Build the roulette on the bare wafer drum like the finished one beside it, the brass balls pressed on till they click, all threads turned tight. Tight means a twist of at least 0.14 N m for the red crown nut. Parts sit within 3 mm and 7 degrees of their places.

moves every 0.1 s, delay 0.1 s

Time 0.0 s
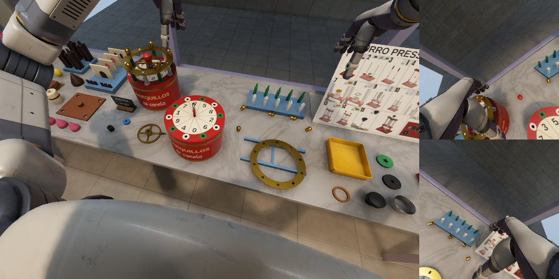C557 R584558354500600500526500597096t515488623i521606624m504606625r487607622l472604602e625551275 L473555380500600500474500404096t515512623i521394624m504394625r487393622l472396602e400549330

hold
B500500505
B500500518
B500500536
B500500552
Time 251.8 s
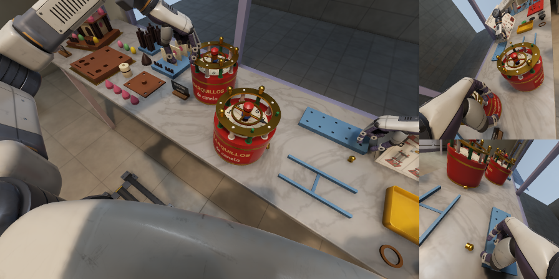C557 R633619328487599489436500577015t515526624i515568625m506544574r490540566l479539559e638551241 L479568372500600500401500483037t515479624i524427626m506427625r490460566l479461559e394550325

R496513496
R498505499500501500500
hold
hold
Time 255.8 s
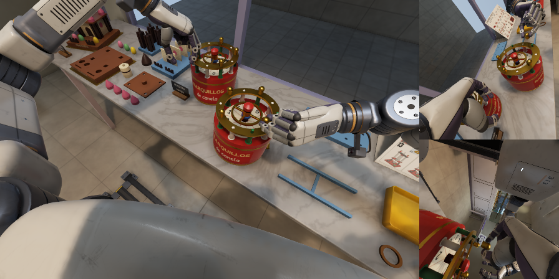C557 R530578319431533564432499427007t515531624i516560625m506545563r490542556l478542551e636560249 L479568372500600500401500483037t515479624i524427626m506427625r490460566l479461559e394550325

R492512500504495503500e495521506
hold
hold
hold
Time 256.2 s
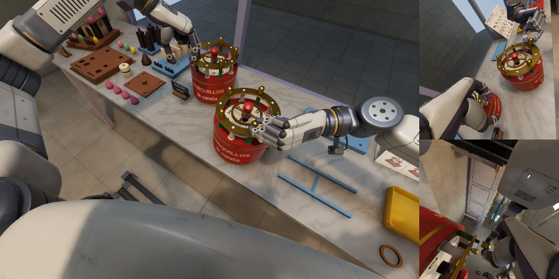C557 R528580319427529562436500424007t515531624i516560625m506545563r490542556l478542551e634565251 L479568372500600500401500483037t515479624i524427626m506427625r490460566l479461559e394550325

hold
hold
R500501500500500499500
R500502500500500496500
R500503500500500496500e499501502
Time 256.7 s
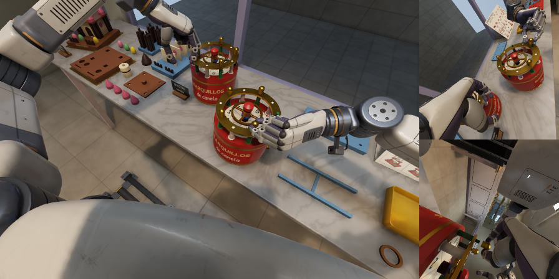C557 R528581319427530562435501424007t515531624i516560625m506545563r490542556l478542551e634564251 L479568372500600500401500483037t515479624i524427626m506427625r490460566l479461559e394550325

R500504500e499504500
R500506499500500499500e498508499
R500506500e499507499
R500506500e499507499
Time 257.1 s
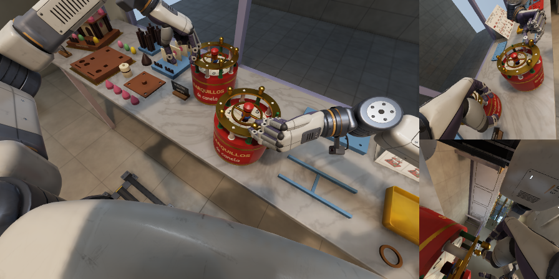C557 R528583319428533562436503424007t515531624i516560625m506545563r490542556l478542551e634567251 L479568372500600500401500483037t515479624i524427626m506427625r490460566l479461559e394550325

R500506500e499506499
hold
hold
hold
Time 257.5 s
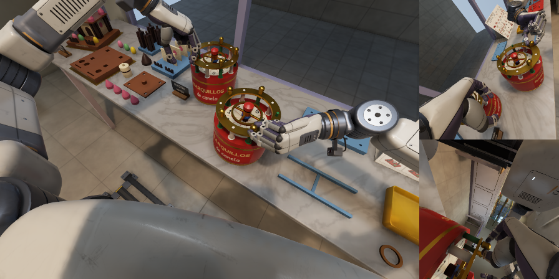C557 R528584319428532562436503424006t515531624i516560625m506545563r490542556l478542551e634568251 L479568372500600500401500483037t515479624i524427626m506427625r490460566l479461559e394550325

R500499501t501509498i501492498
R500497501t501503499i501497499
R500496500t500499500i500501500
R500497500t500497500i500503500
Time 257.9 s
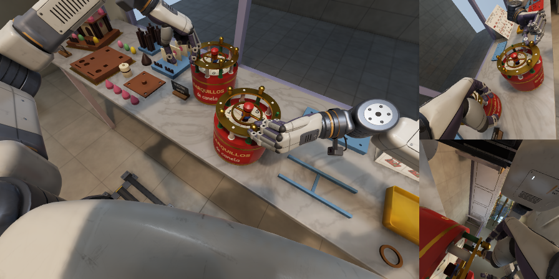C557 R528583319428533562436503424008t515530624i516561625m506545563r490542556l478542551e634568251 L479568372500600500401500483037t515479624i524427626m506427625r490460566l479461559e394550325

R500497500t499495500i499504500
R500496500t500498500m500500502r500499502l500499501
R499487499498503499500t500494500i500507500
R499480499495508497500t500496500i500506500m500499506r500499506l501498505
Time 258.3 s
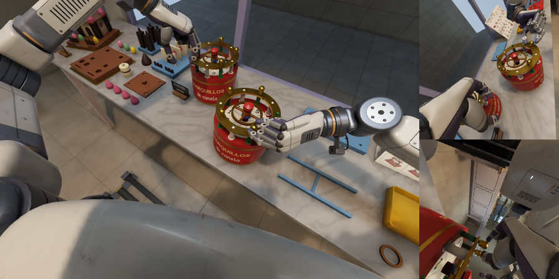C557 R528582319429533562435503424013t515527624i515565625m506545564r490542557l478541551e634567251 L479568372500600500401500483037t515479624i524427626m506427625r490460566l479461559e394550325

R498483499491515494500i500505500m500499504r500499505l500499504
R498492499488521492500m500499508r500499503l500499503
R499496500486524492500m500499504r500500502l500500502
R504497502482526497500m500499504r500500502e503464499
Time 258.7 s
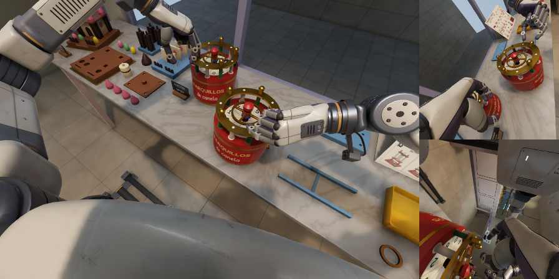C557 R528577319451550572417500444019t515523624i515571626m506543572r490540562l478540556e636555251 L479568372500600500401500483037t515479624i524427626m506427625r490460566l479461559e394550325

R509497505479528502500m500500502l501500502e502466496
R514498507476530507500r500500502e503472492
R519498509473532512500r500500502l500500502
R523498511472534515500m500500501l500500502
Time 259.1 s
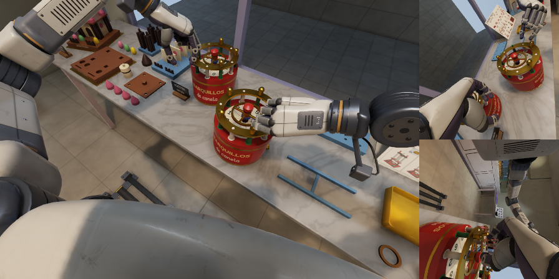C557 R535578322476570567403481485019t515523624i515571626m506543573r490540565l479540558e637545249 L479569372500600500401500483037t515479624i524427626m506427625r490460566l479461559e394550325

R525498513471535516500
R525498513472535516500r500500501
R526498514472535516500
R526498514472535516500
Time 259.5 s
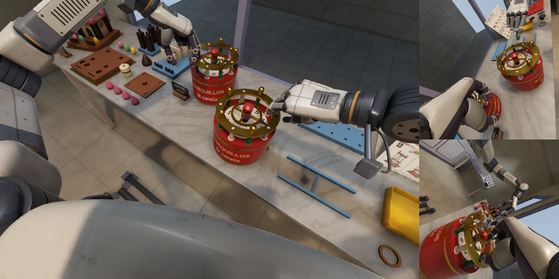C557 R545578326485589544416465542019t515523624i515571626m507543574r490540566l478540559e637543245 L479569372500600500401500483037t515479624i524427626m506427625r490460566l479461559e394550325

R527499514471535516500e500494499
R527501513472535517500e498493501
R526506513473535517500
R524517512476534518500
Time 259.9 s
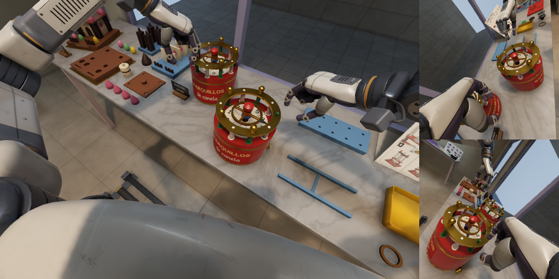C557 R556578331477596515457476587019t515523624i515571626m507543574r490540566l478540559e637541245 L479568372500600500401500483037t515479624i524427626m506427625r490460566l479461559e394550325

R522535510479535520500
R518552506485533520500
R511565503492528518500
R504570499498523516500
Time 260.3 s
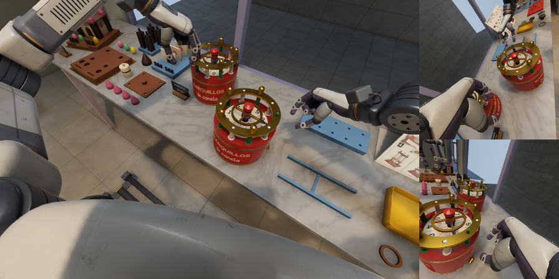C557 R563597334456589509505493600019t515523624i515571626m507543574r490540566l478540559e638549243 L479568372500600500401500483037t515479624i524427626m506427625r490460566l479461559e394550325

R500568498501519514500
R496560499501515510500e496533503
R492543502501508505500
R491525503501503502500
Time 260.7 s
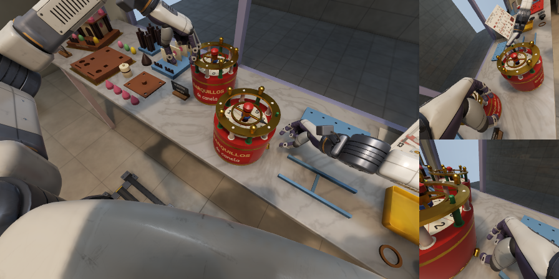C557 R561621334446582519526494596019t515523624i515571626m507543574r490540566l478540559e637562243 L479568372500600500401500483037t515479624i524427626m506427625r490460566l479461559e394550325

R495511502
R498503500500501500500
hold
hold
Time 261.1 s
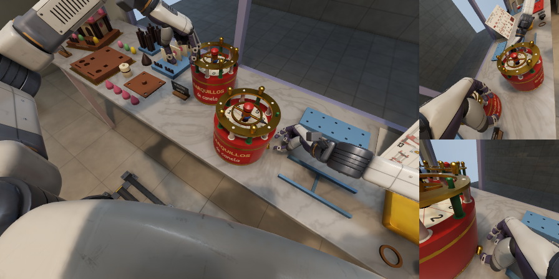C557 R560624334446582520527494596019t515523624i515571626m507543574r490540566l478540559e636564244 L479568372500600500401500483037t515479624i524427626m506427625r490460566l479461559e394550325

R495509503500497500500
R490517505500494500500
R488521505500495500500
R489518504500497500500t501505500i500494500
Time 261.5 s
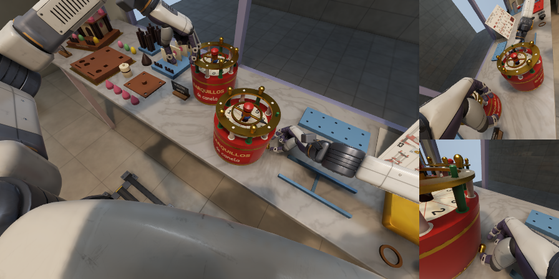C557 R557629336445582517522494597019t515523624i515571626m507543574r490540566l478540559e635567248 L479568372500600500401500483037t515479624i524427626m506427625r490460566l479461559e394550325

R493511503
Rt500504500i500494500
R501501500t499504500i500494500
Rt499504500i500494500
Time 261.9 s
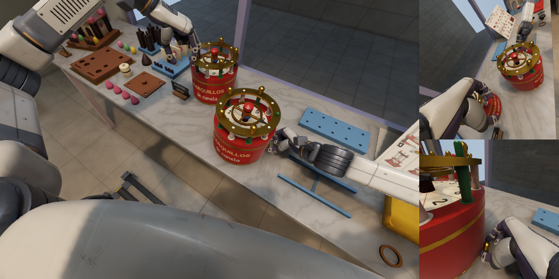C557 R555632336445582517521494598012t516527624i515565626m507543574r490540566l478540559e634569250 L479568372500600500401500483037t515479624i524427626m506427625r490460566l479461559e394550325

Rt499504500i500498500
Ri501495498r500500499
Rt500508498i502491497m500500498r500500497l501500498
Rt500511496i502488496m500500497
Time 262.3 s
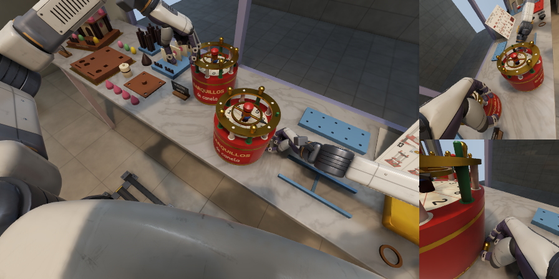C557 R555632336445582516521494598010t516528625i516562625m507543574r490540565l479540559e634569250 L479568372500600500401500483037t515479624i524427626m506427625r490460566l479461559e394550325

Rm500500497r500500497l501500497
R500499500t499510497i501490497m500500497r500500497
R502490500500502500500t499506499i501494499m500500497r500500497l500500498
R508483500500507500500t499505499i500495499m500500497r500500497l500500498
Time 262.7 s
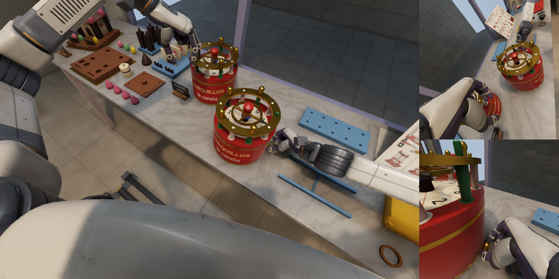C557 R555631336445582517522495597009t515528624i515562625m507543570r490540562l479540556e634569249 L479568372500600500401500483037t515479624i524427626m506427625r490460566l479461559e394550325

R524486498500519500500t500505499m500500497r500501498l500500498e504497485
R538494496500530500500l500501498e504502480
R543502496501533500500t501506499l500501499
R536506498501529500500t501507499i501493498m500501499
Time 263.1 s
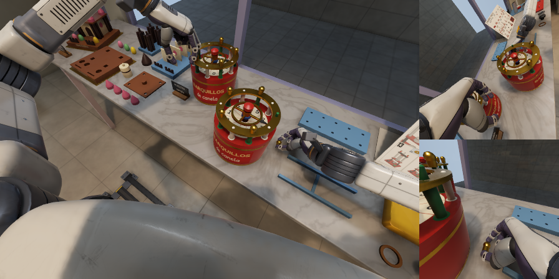C557 R566627336452582532549495587010t515528624i515562626m507544567r490541560l479540554e635568244 L479568372500600500401500483037t515479624i524427626m506427625r490460566l479461559e394550325

R522511499500518500500t501508499i501492498m500501498r499501499
R508513500500508500500t501509498i502491498r499501498l500501499
R501510500t500508498i501492498m500500498l500501498
Rt501505499i501494499l500500499
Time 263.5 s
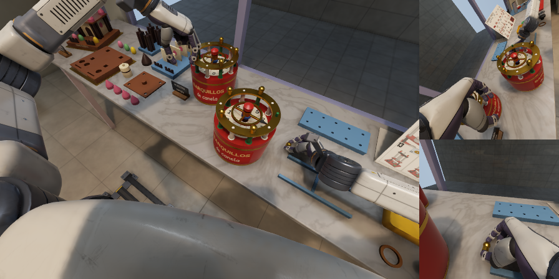C557 R574632336461581542567494574010t516529624i516562626m507545565r490542558l478541553e634573241 L479568372500600500401500483037t515479624i524427626m506427625r490460566l479461559e394550325

R500501500m500500501l501499500
Ri501494498r500500501l501499501
Rt500505499
hold
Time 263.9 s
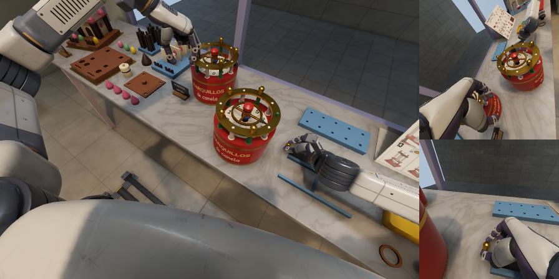C557 R575632336461582542567494574010t516528624i515562626m507544566r490542558l479541553e634573242 L479568372500600500401500483037t515479624i524427626m506427625r490460566l479461559e394550325

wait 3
Rt500503499i500497499
R499499500t500499500i500499500
R499498500t500498500i500502500
R500495500t500496500i500504500
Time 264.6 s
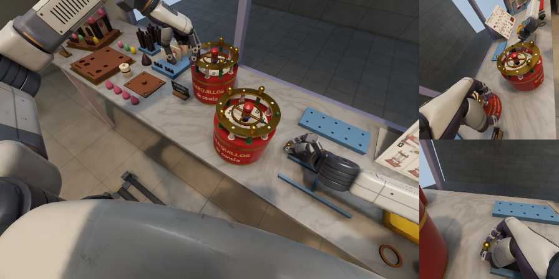C557 R574632336461582542567494574011t516528624i515563626m507545566r490542559l479540553e634573242 L479568372500600500401500483037t515479624i524427626m506427625r490460566l479461559e394550325

R501487501500498500500t500492500i500510500m500500502r500500502l500500502
R502479502499494500500m500498504r500498503
R504482506498481500500t499497500i500505500r500498504
R506490509498469500500t499503500i500498500m499500506r500499506l501499505
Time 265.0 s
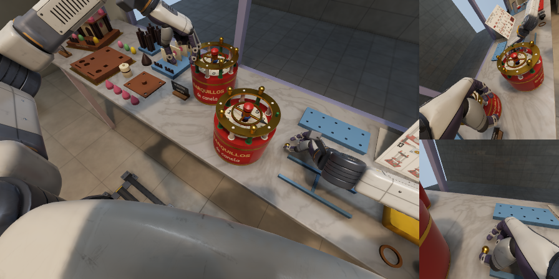C557 R574626336458582539562495578023t516520625i515572626m507543569r490541561l478540555e636568240 L479568372500600500401500483037t515479624i524427626m506427625r490460566l479461559e394550325

R507495509499470500500t499508499i500492499m499501504r500500504l501499504e506474497
R506496507500479500500t500505500i500496500m500501504r500500503e503481503
R503498505500486500500t500504499i500496499m500500501e502485505
R502499503500488500500t500500501i500501500m500500501l500500501
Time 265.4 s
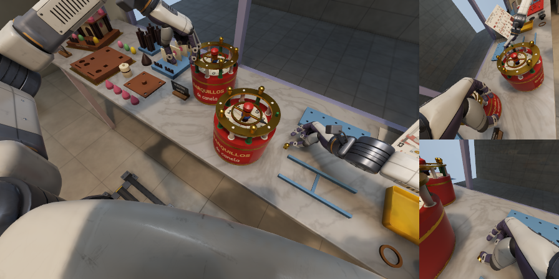C557 R576624339447583520530496595014t515526624i515567625m506544574r490540566l479539559e637559240 L479568372500600500401500483037t515479624i524427626m506427625r490460566l479461559e394550325

R502499503500487500500
R502499504499487500500t500499500
R503498505499487500500
R503499504499488499500
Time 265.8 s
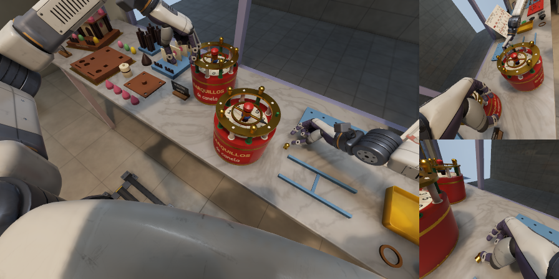C557 R577624340445583510513497599015t515526625i516568625m506544574r490540566l479539560e637552245 L479568372500600500401500483037t515479624i524427626m506427625r490460566l479461559e394550325

R503499504500488499500
R502499503500488500500
R501498504500488500500
R501499504499487500500
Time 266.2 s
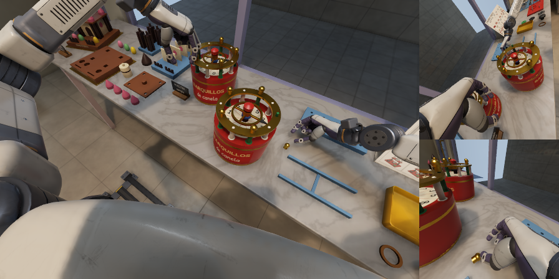C557 R578623341444583502498497600015t515526624i516568625m506544574r490540566l479539560e637552247 L479568372500600500401500483037t515479624i524427626m506427625r490460566l479461559e394550325

R501499504499487500500
R502499503500487500500
R503498506500478499500
R504497510499466498500
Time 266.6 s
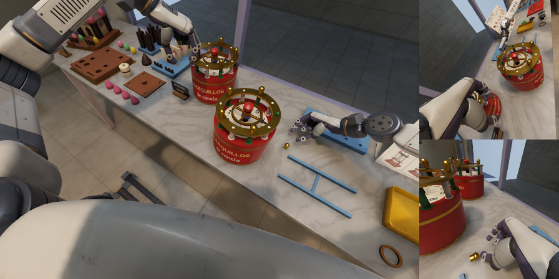C557 R579623342446583489477498597015t515526624i516568625m506544574r490540566l479539560e635559252 L479568372500600500401500483037t515479624i524427626m506427625r490460566l479461559e394550325

R504497513499459499500
R502499511499458499500
R497505502499469499500
R493511493500483499500
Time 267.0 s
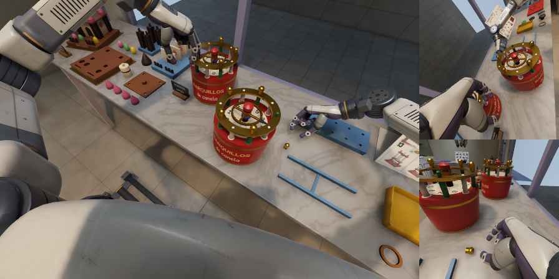C557 R581622345461584462430499571015t515526624i516568625m506544574r490540566l479539560e625564271 L479568372500600500401500483037t515479624i524427626m506427625r490460566l479461559e394550325

R495511491500493499500
R498505495
hold
hold
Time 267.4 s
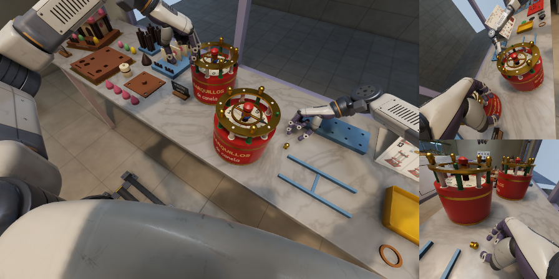C557 R579625343465584458423500564015t515526624i516568625m506544574r490540566l479539560e624565272 L479568372500600500401500483037t515479624i524427626m506427625r490460566l479461559e394550325

R493507493500502500500
R487513485500503500500
R486518483500503500500e507503486
R490516488500502500500t500504500i500496500
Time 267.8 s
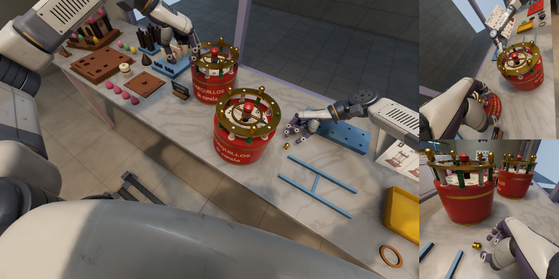C557 R576628339464584459425500566015t515526624i516568625m506544574r490540566l479539560e627567268 L479568372500600500401500483037t515479624i524427626m506427625r490460566l479461559e394550325

R494511494
Rt500504500i500496500
Rt500503500i500495500
Rt500504500
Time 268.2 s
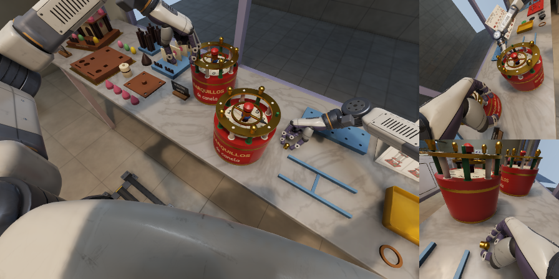C557 R573632337464584459425500567010t516529624i516564625m506544574r490540566l479539560e627567267 L479568372500600500401500483037t515479624i524427626m506427625r490460566l479461559e394550325

Ri500495500
Rt500501499i500497499
Rt500505499i501493498m500500498r500501498l500500499
Rt500510497i501490496m500500497r500500497l501500497
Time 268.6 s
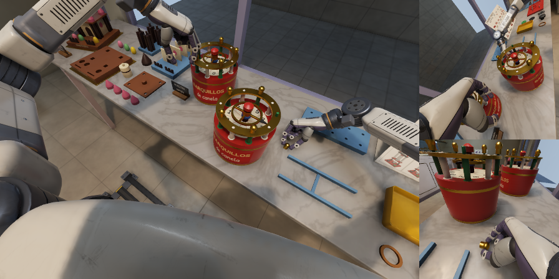C557 R574632337464584459425500567008t515530624i515561626m506544574r490540566l479539560e627567267 L479568372500600500401500483037t515479624i524427626m506427625r490460566l479461559e394550325

Rt500508498i501494498m500500497
Rt500506499i500496499m500500497r500500497
Rt500504499i500498499m500500497r500500497l500500498
R500498500m500500497l500500498
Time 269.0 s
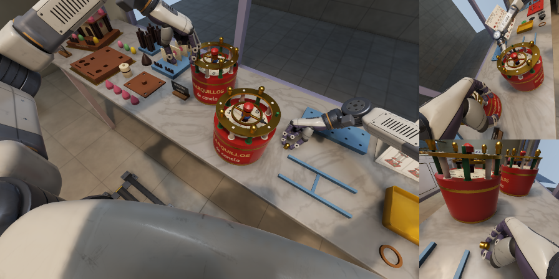C557 R574632337464584459425500567007t515530624i515561625m506544570r490540562l479539556e627567267 L479568372500600500401500483037t515479624i524427626m506427625r490460566l479461559e394550325

R500488500501500500500m500500497r500501498l500501498
R498474500502499499500i501495499
R495457499507494496500
R491443498511490493500e508470495
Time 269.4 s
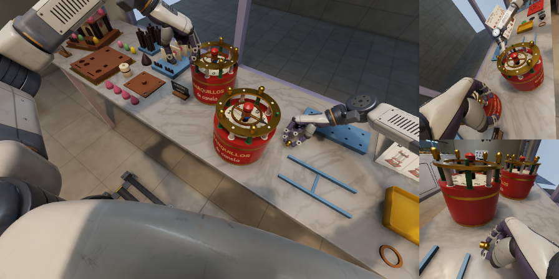C557 R573623337467586462423499564007t515530624i516561625m506544567r490541560l479540554e629563266 L479568372500600500401500483037t515479624i524427626m506427625r490460566l479461559e394550325

R488434498514488491500t501505499m500500499r500501499e507465496
R487432497515487491500t501507498i501494498l500500499e505465497
R487432497515487491500t501508498i501493498m500500498r500501498l500501498
R487434497516486491500t501509498i501492498m500500497r500501498
